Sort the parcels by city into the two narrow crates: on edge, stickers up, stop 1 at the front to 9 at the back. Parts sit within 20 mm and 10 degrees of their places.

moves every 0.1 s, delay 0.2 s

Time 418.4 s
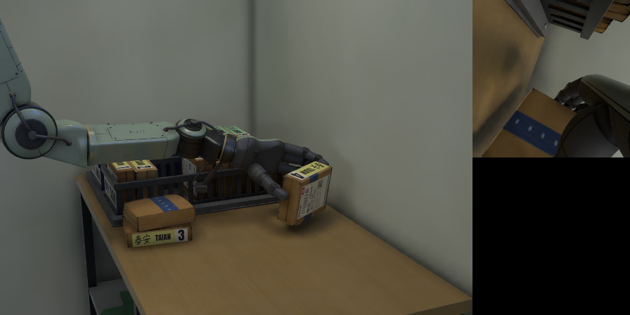C516 R533612575574533442561501579115t521485645i528631644m506630648r484629644e400570543

hold
hold
hold
hold
R500499500
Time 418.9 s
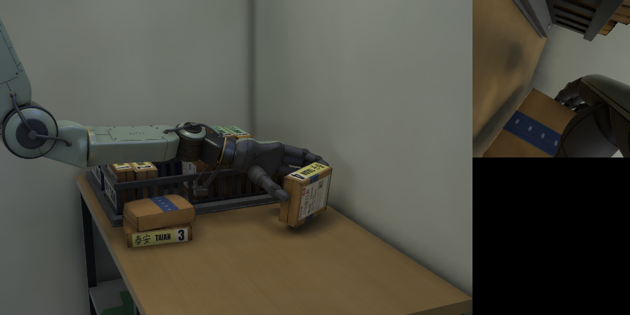C516 R533612575575533442561501579115t521485645i528631644m506630648r484629644e399571543

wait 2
R500501499
R500503499499501500500
R500506499
R499508500499501500500
R499507500499501500500
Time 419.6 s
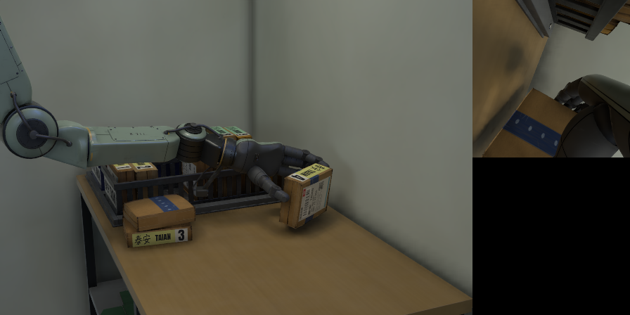C516 R533614575574532441562501579115t521485645i528631644m506630648r484629644e400570543

R500505500499501501500t496506501i500496502m500494501r500494502
R500501500t499502500i500498500m500498500r500498501
R499499501t500499500i500500499m500501500r500501500
R499499501i500500499
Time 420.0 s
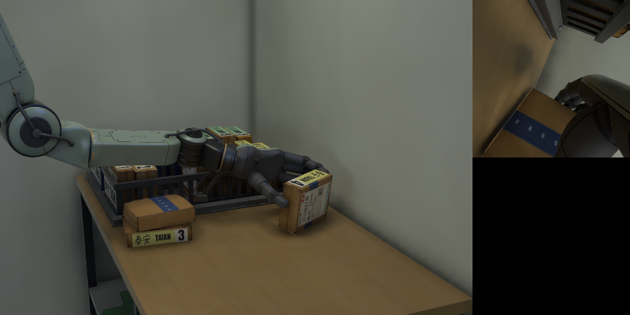C516 R533616575573532440563503578115t521485645i528632644m505630648r484630644e401570544

R498499502t499500499i500501499m500501499r500501499
R498498503t499500499i500501500
R498498503t499498498i500503498m500503497r500502498
R498498502t498492495i500508494m500507494r500508495
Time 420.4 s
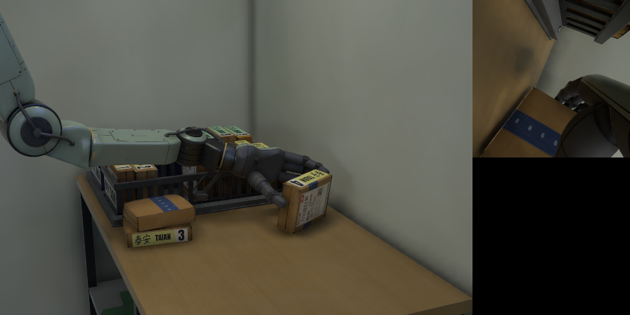C516 R533615575573532440563503578115t522482644i528634643m506632646r484632643e401570544

Rt497486492i500512492m500512492r500512491
Rt497488493
Rt499493496r500506494
R500500500501500500500i499500500
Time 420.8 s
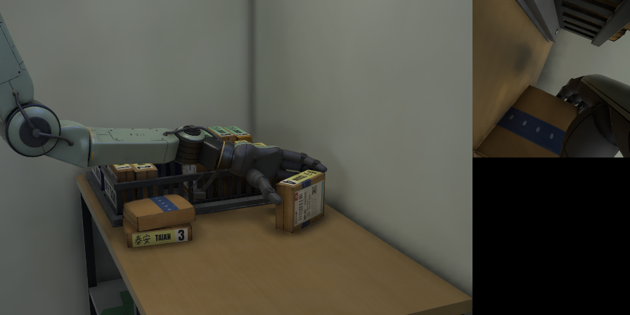C516 R532615576573532440563503578115t519473639i528643636m505641640r484641637e400570544

R500498500503500503500i499499501r500501499
R499496500505500506500t500498499i500498502
R499495500508501508500
R499494500509501510500
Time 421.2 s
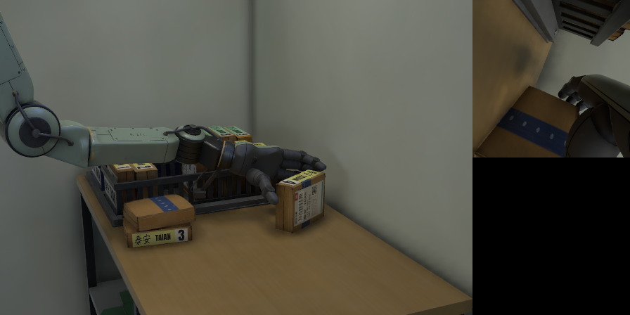C516 R532614576572536441562503578115t519470637i527645636m505645638r484645633e400570544

R500493501509500510500
R500493501510500511500
R500493499511501512500
R501492498512501513500
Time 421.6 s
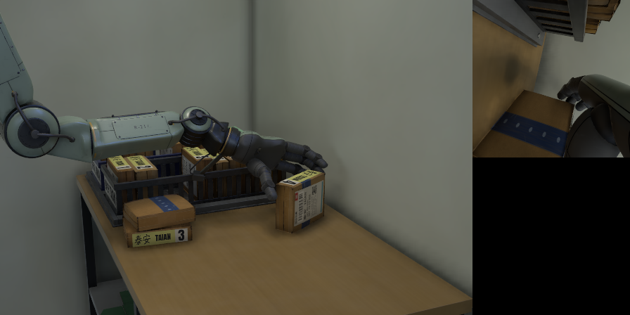C516 R531613577565554446563502578115t518469637i528644637m505645638r484645633e401570543

R502492498513501515500
R504493497516500517500
R506493495518500519500
R507495493519501521500
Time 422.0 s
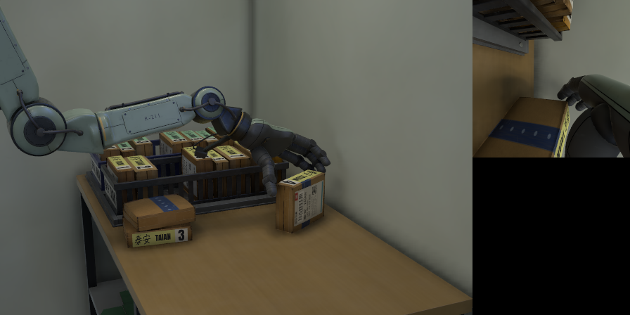C516 R531610576548578461563501578115t518469637i528644637m506645638r484645633e408568542

R508498493520501522500
R506500494517500518500
R504500496512500513500
R502500498506501507500
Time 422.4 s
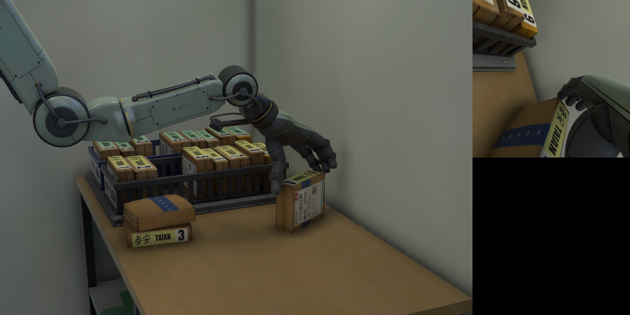C516 R533609575524595482563499578115t518469637i528644637m506645638r484645633e422562539

R501500499502501503500
R499501500501500501500
hold
R500500500
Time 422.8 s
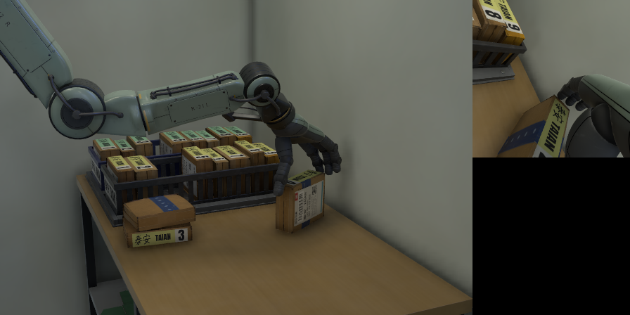C516 R533610574514598490563499578115t518469637i528644637m506645638r484645633e426560538

R500500501
R498500502
R498500503
R498501504
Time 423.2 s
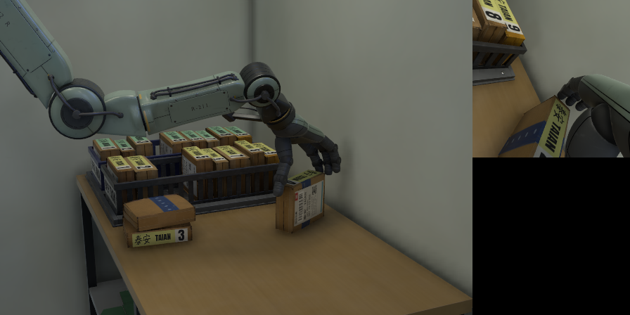C516 R533610575514598490563499578115t518469637i528644637m506645638r484645633e426560538

R498501503
hold
hold
Rt501502501i500498502m500497502r500499501
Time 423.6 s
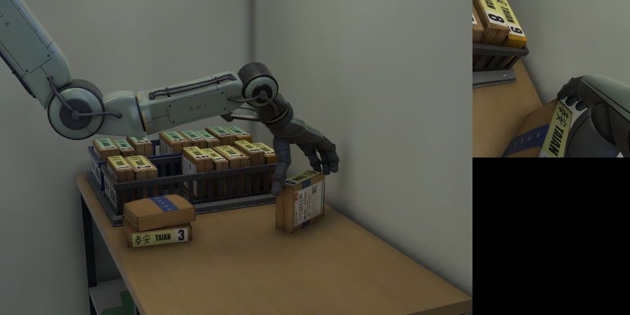C516 R532610576514598490563499578115t518469637i528644637m506645638r484645633e425561539

Rt501505503i500495504m500494504r500496504
Rt501505503i500494504m500494504r500495504
Ri500494504m500494503r500495504
Ri500494504m500495504r500494504
Rm500496503r500495504
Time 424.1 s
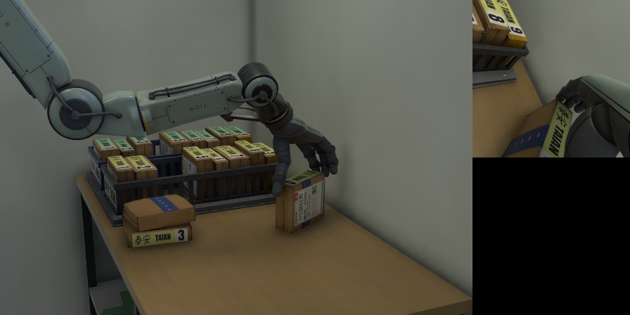C516 R532610576514598490563499578115t519474640i527637642m506637643r484639638e425561539

Rt500502501m500496503r500494504
Rt500504502i500500499m500495503r500494503
Rt500504503i500501499m500495503r500494503
Rt500503502m500495503r500494503
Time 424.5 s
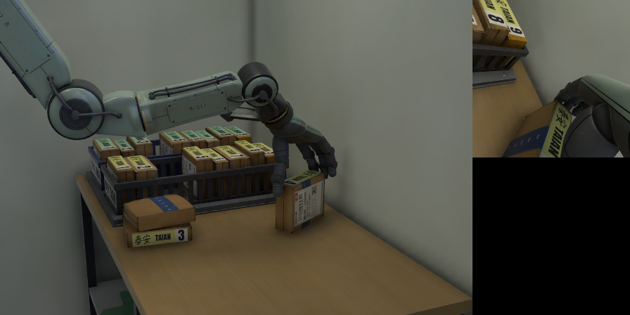C516 R532610576514598490563499578115t519476641i527634644m506632646r484633642e425561539

Rt500504503m500499500r500495502
Rt500501501m500499500r500499501
Rt500507502i500497501m500497500
Rt500513503i500493502m500494501
